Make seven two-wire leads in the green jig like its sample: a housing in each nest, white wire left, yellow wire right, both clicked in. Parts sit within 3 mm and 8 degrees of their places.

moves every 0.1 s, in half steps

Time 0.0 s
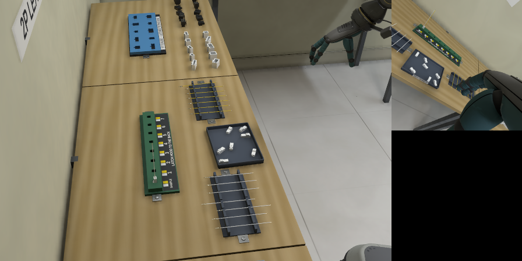C539 R590649506500600500401500514081t513490603i518589604m503590605e682626470

hold
R500500502 B503499500
B511496500
B522491500
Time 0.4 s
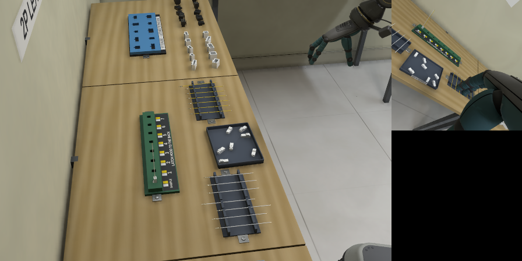C539 R588649507500600501401500514081t513490603i518589604m503590605e681626471

B533486500
B542482500
B550479500
B557477499
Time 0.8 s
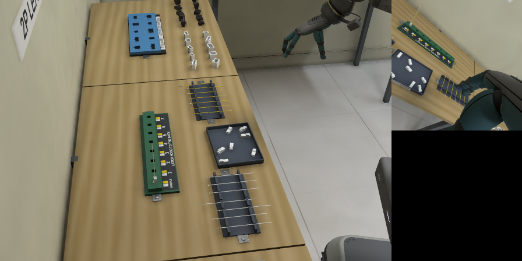C539 R571649517500600501401500514081t513490603i518589604m503590605e665626480

B561476499
B563475500
B563474500
B561475500
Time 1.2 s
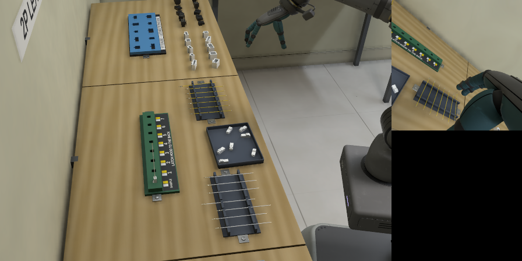C539 R549649530500600501401500514081t513490603i518589604m503590605e641626494

B556477499
B550480500
B542483500
B533486500
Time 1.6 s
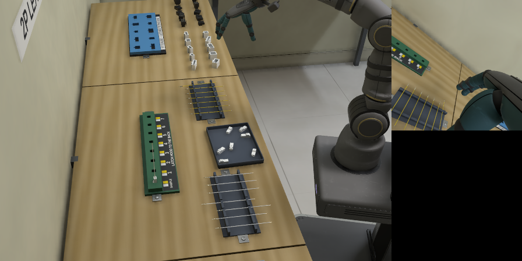C539 R529650542501600500401500514081t513490603i518589604m503590605e621626506

B522491500
B511495500
hold
R502498498
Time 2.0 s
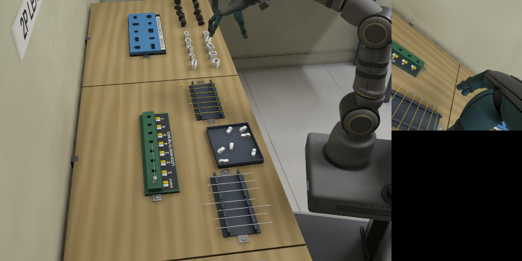C539 R524649545500600500401500514081t513490603i518589604m503590605e616626509

hold
hold
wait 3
R500492502e500492500
R500482502e500482500
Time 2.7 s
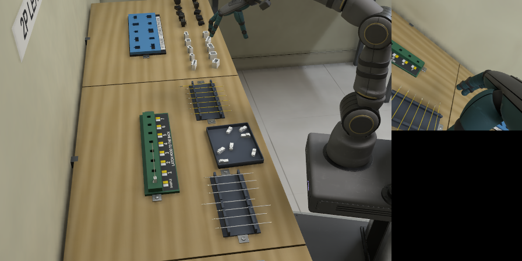C539 R524649545500600501401500514081t513490603i518589604m503590605e616626509

R498468500e500468500
R498458500e500456500
R498446500e498450500
R500434502e496448502
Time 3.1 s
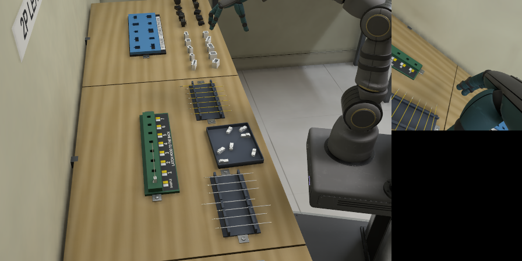C539 R524642545500600501401500514081t513490603i518589604m503590605e616619509

R500438502e496448502
R498442502e498448500
R498448500e500448500
R498450500e500448500
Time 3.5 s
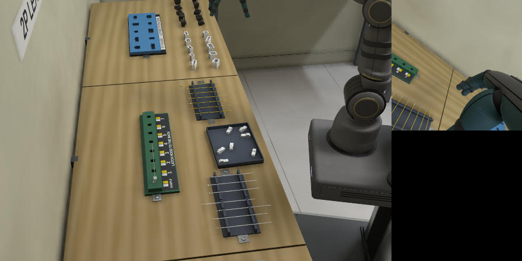C539 R524632545500600501401500514081t513490603i518589604m503590605e615610509

R500450500e500448500
R500448502e500448500
R500448502e500448500
R500448502e500448500
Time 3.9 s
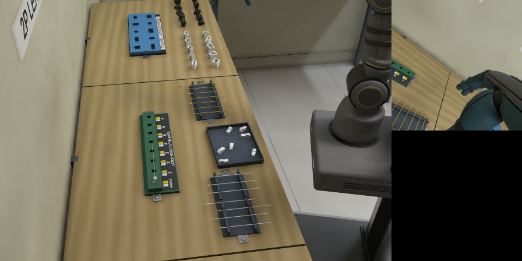C539 R524624545500600501401500514081t513490603i518589604m503590605e615601509

R498450502e500448500
R498450502e500448500
R498450500e500448500
R500448500e500448500
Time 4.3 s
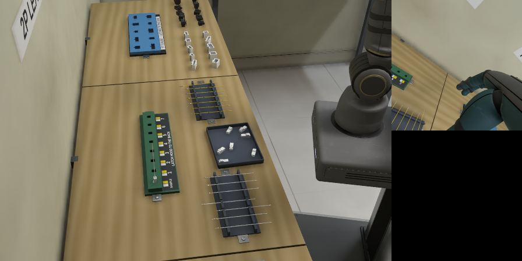C539 R524615545500600501401500514081t513490603i518589604m503590605e615592509

R500448500e500448500
R500448502e500448500
R498450502e500448500
R498448502e500448500
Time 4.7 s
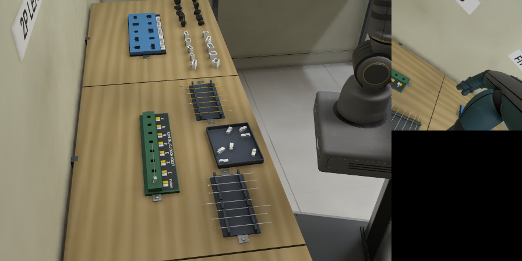C539 R524605545500600501401500514081t513490603i518589604m503590605e615583509

R498452500e502448500
R500458500e504448500
R500472502e504460498
R500484502e502476500
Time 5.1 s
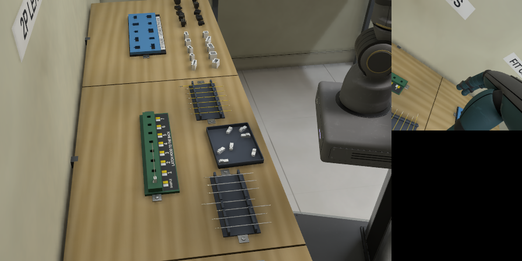C539 R524599545500600501401500514081t513490603i518589604m503590605e616575509

hold
hold
hold
hold
Ri499500500m500494500
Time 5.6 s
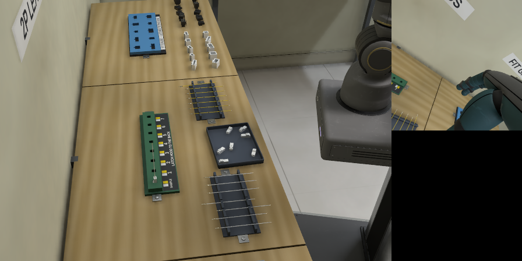C539 R524597545500600501401500514081t513490603i518589604m503590605e616574509

Ri497500500m500472495
Ri496500500m501453477
Ri496500500m502457464
Rm503477467
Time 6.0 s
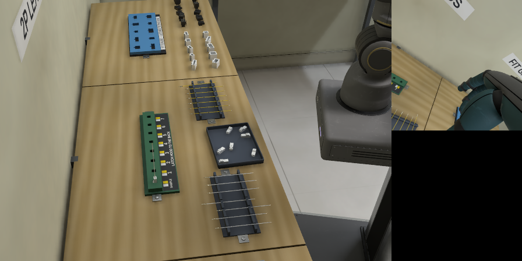C539 R524597545500600501401500514064t513490603i514589604m504544584e616574509

hold
Rm500498493
Rm500499495
R498500500
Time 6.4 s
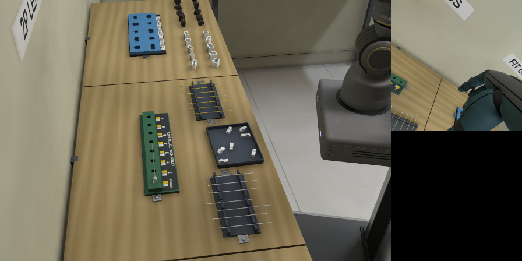C539 R524597545500600501401500514061t513489603i513589604m505536565e616574509

R496510496496498498500
R489532483491492493500
R481568462479484486500
R475604438466476479500
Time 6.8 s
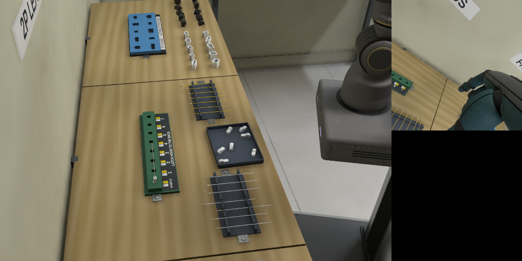C539 R523602542504600496401504510061t513489603i513589604m505536562e614574509

R473636410454470474500
R479658386442466471500
R488672369432466469500e422516496
R501674360426472470500e411522485
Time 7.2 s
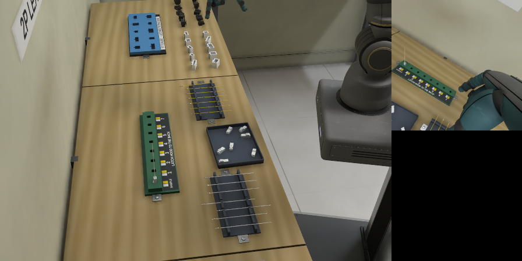C539 R520627523523592468403520487061t513489603i513589604m505536562e604575510

R511668358424482474500e406528472
R519656367427494482500e409534461
R523646385435508489500e412542451
R523634412446522496500e418548441
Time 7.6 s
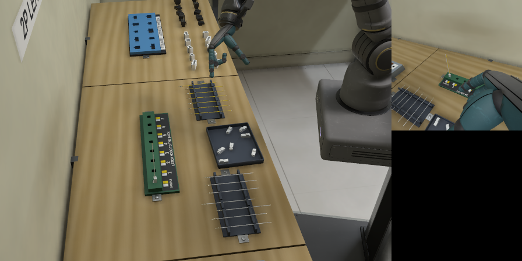C539 R523654499537566435407522470061t513489603i513589604m505536562e588581505

R521624443462534503500e427552434
R520610476479542510500e437554429
R518596501495544516500e450554428
R516580523509542519500e464552429
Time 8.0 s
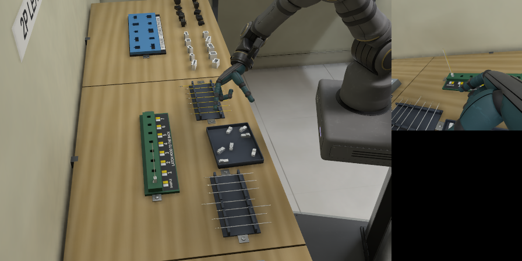C539 R525672491522554419403516484061t513489603i513589604m505536562e576590493

R515564537517538519500e473548436
R513548543520532520500e482542444
R511532539521526518500e489532457
R508518529517518513500e496522470
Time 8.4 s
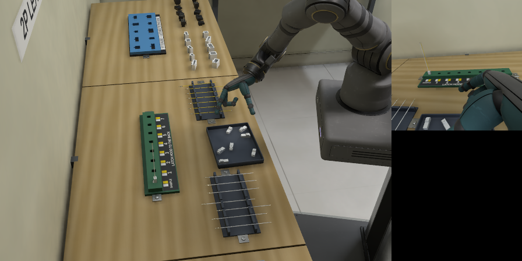C539 R527683497498563422400505507061t513489603i513589604m505536562e572598483

R505508518e497512482
hold
hold
hold
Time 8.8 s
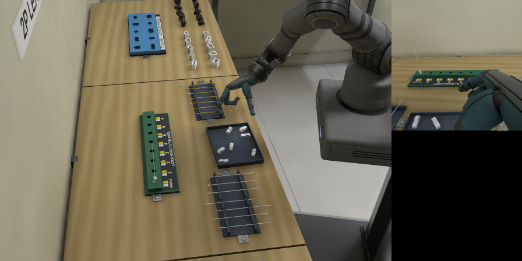C539 R528685500490567426401500513061t513489603i513589604m505536562e572599481

R500500500500500500500
hold
R500506502t500505501i500490501
R500518502t500511501i500485501
R500540502t500512501i500485501
R500566502t500512500i500487500
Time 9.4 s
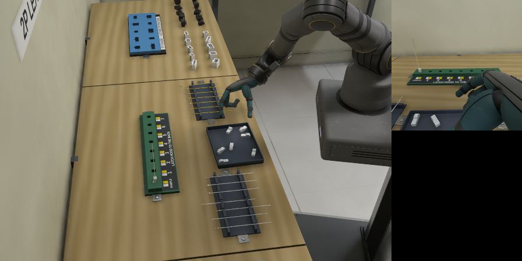C539 R528687500490567426401500513047t513497605i513577605m505536562e570601481

R500574502t500512500i500487500
R500566502t500512500i500488500
R500542502t500511500i500488500
R502522502t500510500i500495500
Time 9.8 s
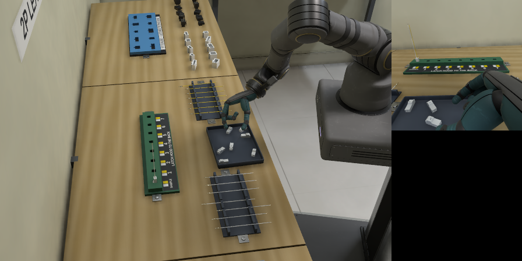C539 R528698500490567426401500513025t513511605i513561605m505536562e563610484

Rt500509500i500495500e496510496
Rt500501500i500498500
Rt500501499i500493499m500500498
Rt500502500i500498500m500501500
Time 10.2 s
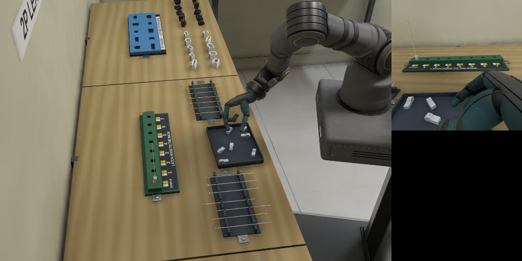C539 R528700500490567426401500513015t513519605i513556605m505536562e563611483

Rt500505500
Rm500500501
Ri500498499
Rt500502500i500501500
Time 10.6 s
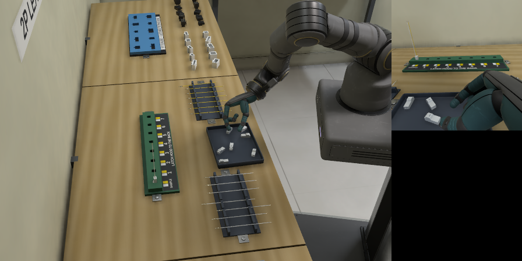C539 R528700500490567426401500513009t513523605i513553605m505536562e563611483

R498502496
R497506486
R494514471
R489522457500502500500
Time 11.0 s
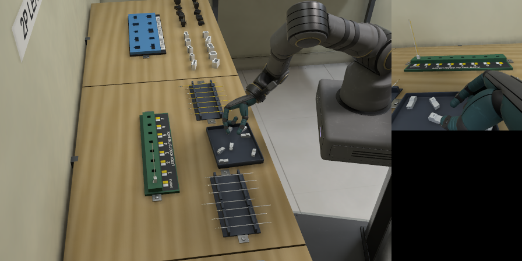C539 R527702497490567426401500513009t513524605i513554605m505536562e563611482

R490530455
R491534461
R494530473t500502500i500498500
R497524488t500504499i500496499m500500498
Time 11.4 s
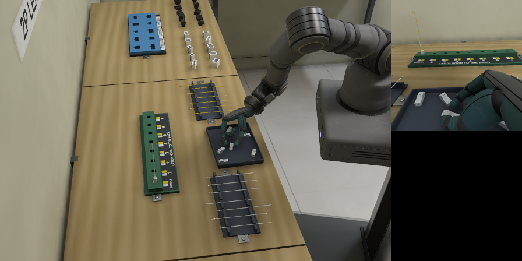C539 R526707491490567426401500514008t513525605i513554605m505536562e564613479

Rt500501500i500499500m499500500
R500506502t500504499i500497499m500500499
Rm500500498
hold
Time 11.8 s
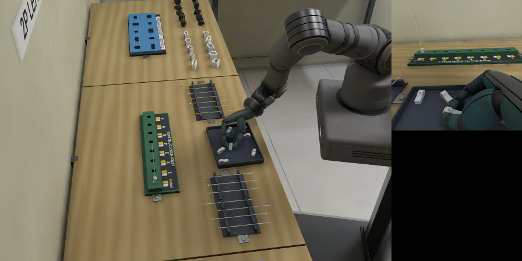C539 R526708490489567426401500514003t514528604i513551605m505536561e563615479

Rm500500498
Ri500499500m500500498
hold
hold
Ri500499500m500500499
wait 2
R502488500i500498500
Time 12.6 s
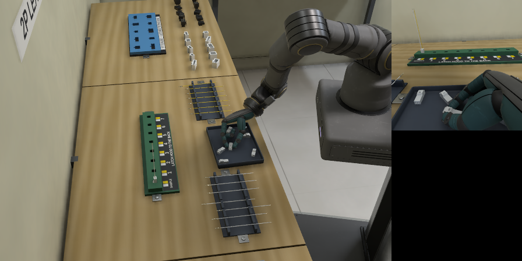C539 R526708490489567426401500514002t514529604i513550605m505537558e563615480

R500474500502500500500e517478489
R492458497512502499500t499502500e536454479
R482452495524504496500t500502500e559436465
R467460491547506492500i500498499
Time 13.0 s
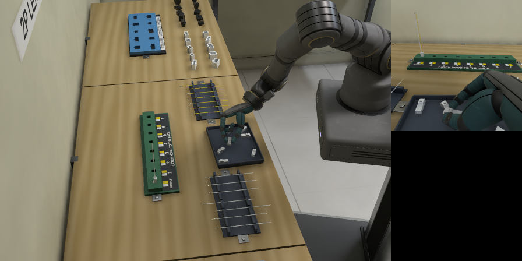C539 R524702490490573433401500515001t513529604i513549605m505537557e568608476

R453476486567508487500t500503499
R443486481583508485500
R439490481587510485500
R443492481583510485500t501502500
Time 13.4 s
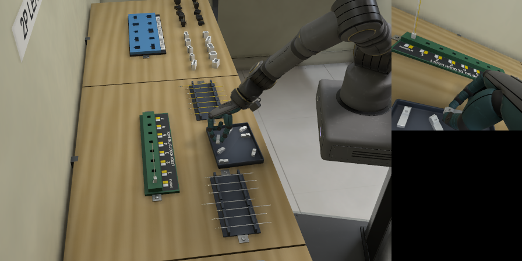C539 R516701488495594467402502519000t513530604i513549605m505537557e584599467

R447496486575510486500
R449500486571508488500e477468556
R443496487573508488500e443478580
R437490485577508486500
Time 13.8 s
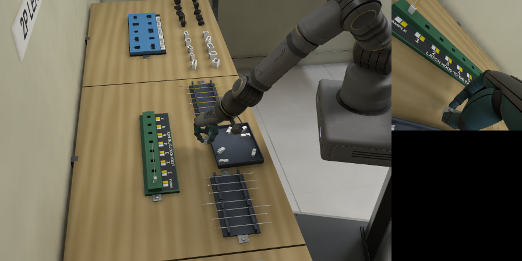C539 R506701487503599516403499525001t514530604i513549605m505537557e583595472

R439494483580510480500
R445508482582510474500
R457524485570510477500
R469534489552508482500
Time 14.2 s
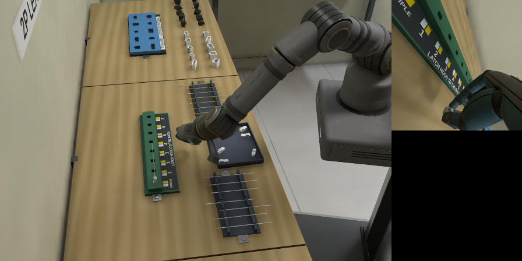C539 R497702485518580557405500530001t514530604i513549605m505537557e571608472

R482534497529504490500
R492528499
R498516502504500500500
hold
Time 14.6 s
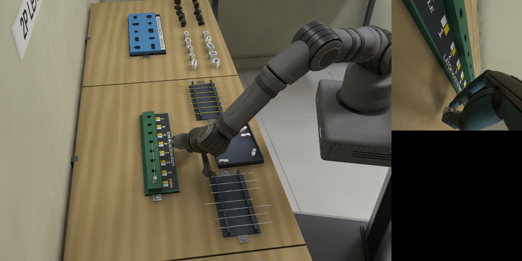C539 R496706485521574563405501531001t514530604i513549605m505537557e567618470

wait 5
R500498504
hold
hold
hold
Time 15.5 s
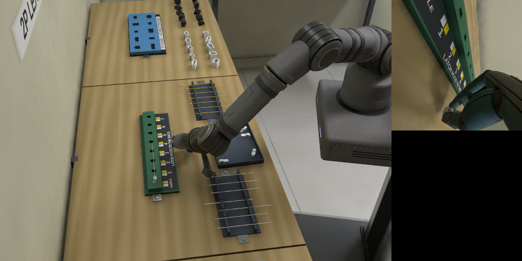C539 R496706485521574563405500531001t514530604i513549605m505537557e567618470

R500502502
R500506504498500502500
R500508504
R500508504496500502500
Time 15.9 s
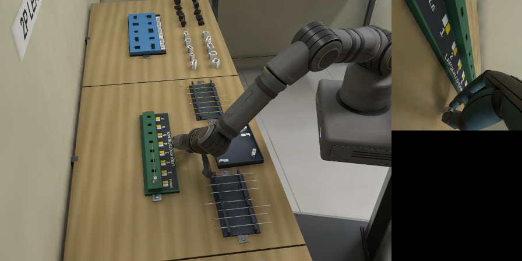C539 R496707485520575563405500531001t514530604i513549605m505537557e567618470

Rt500501500i500499500
R502504502t500499500i500501500
Rt500498500i500502500
R500500502t500498500i500502500
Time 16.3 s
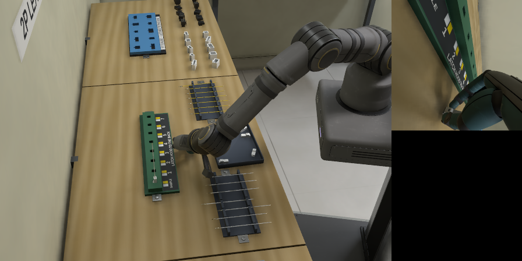C539 R496708485520576562405500531002t513529604i513550605m505537557e567618470

R500496502t500498500i500502500
R500490502500498500500t500497500i500502500m500500502
R500482502496492502500i500502500m500499503
R500476504492480503500m500500504e522456500
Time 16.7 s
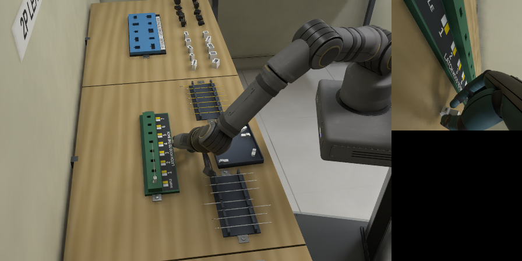C539 R496707485518577562404500529006t513526604i513553605m505536560e568617470

R502476506482462505500t499499500i499502500m500500502e534434503
R504480506476446504500m500500502e542428503
R506488506476448502500m500500501
R508494505480456498500t500499500
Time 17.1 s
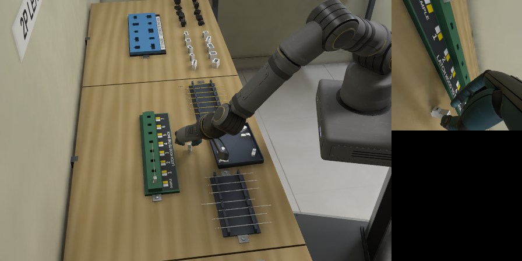C539 R495704486500584554400499501008t513525604i513554605m505536562e574606470

R504498502484466499500
R502498502484468499500
R500496502486470499500e519494483
R505502508486470495500
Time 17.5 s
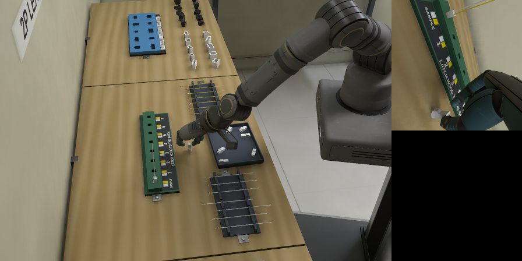C539 R495704486491588546402499482009t513524604i513555605m505536562e578603469

R507504509485466493500
R503502508483462493500
R498496504480460494500
R498494502479454492500
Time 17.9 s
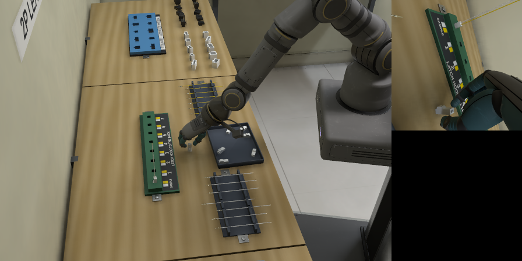C539 R497705487487593535408501462009t513524604i513555605m505536562e572597486

R498496502477446488500
R498494504473438484500
R496494506473430482500
R493490507472426478500
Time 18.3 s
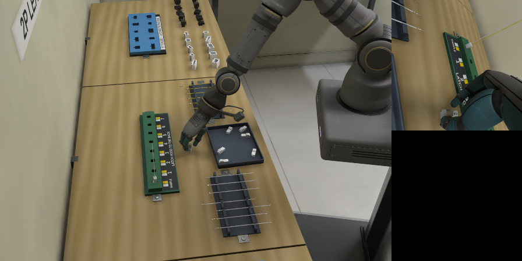C539 R497705486488598517428503431009t513524604i513555605m505536562e567598515

R489488511474424476500
R487486513478430476500e491604612
R491490511483444481500e487582557
R496496506489462487500
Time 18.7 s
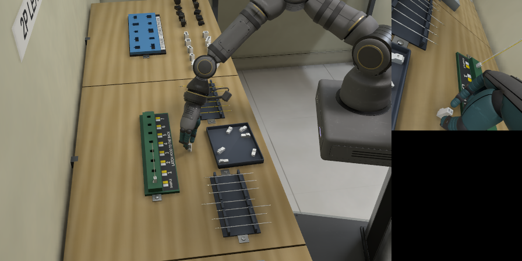C539 R496704487498600502460501408009t513524604i513555605m505536562e566614537

R500498502493478491500
hold
R500498500
hold
hold
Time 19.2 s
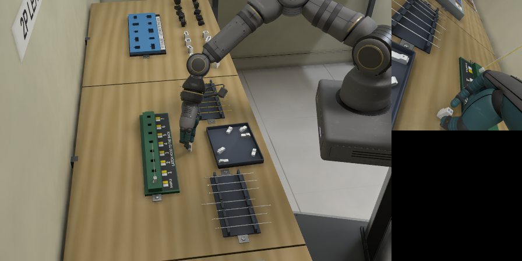C539 R496704487500600500466500406009t513524604i513555605m505536562e565618539

R500500500
hold
R500500498
hold
R500500498
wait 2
R500500502500494500500
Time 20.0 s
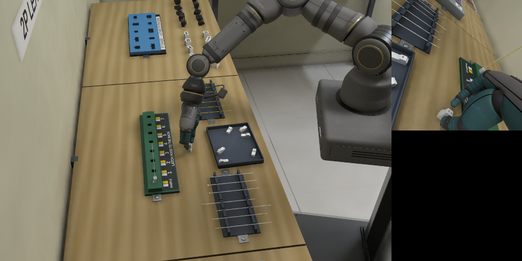C539 R496704487500600500466500406009t513524604i513555605m505536562e565618538

R500502502500486500500t500502500
R500504502500482500500
R500502502500480500500t500504499i500498500m500501499
Rt500501500i500497500m500501500
